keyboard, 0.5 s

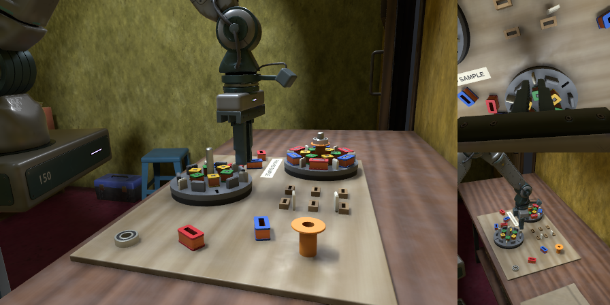R 21 161 594, 0 100 0, -45 0 -89, 13. Camera 1042, -1 25 97, 100 5 0

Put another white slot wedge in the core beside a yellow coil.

> d36 r20 s24 e20 z6
